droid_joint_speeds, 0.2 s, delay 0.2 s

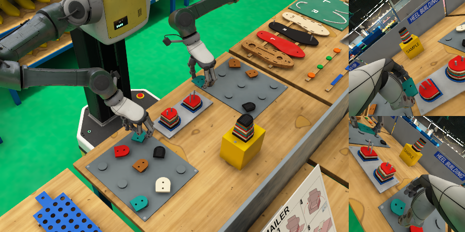R joints 38 92 -54 140 49 -49 55, 511 -321 858, 0 0 -100, 94 35 0, 60, tips 12 13 134, 26 88 136, 7 89 135, -11 43 71. L joints 92 38 -85 130 54 -91 114, 539 -24 911, 0 0 -100, -100 -1 0, 46, tips 13 -19 134, 26 -81 135, 7 -82 135, -11 -47 60. Torso joints 603. Base. Camera 1171 -840 1837, -46 49 -74, 73 68 0

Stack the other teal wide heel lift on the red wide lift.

[0.00, 0.00, 0.00, 0.00, 0.00, 0.01, 0.00, 0.42, 0.000, 0.000, 0.000, 0.000, 0.000, 0.000, 0.000, 0.000, 0.000, 0.000, 0.000, 0.000, 0.00, -0.01, 0.00, 0.00, 0.00, -0.01, 0.01, 0.70, -0.005, -0.001, 0.000, 0.000, 0.000, 0.000, 0.000, 0.000, 0.000, 0.000, 0.000, 0.000, 0.000, 0.000, 0.000, 0.00]
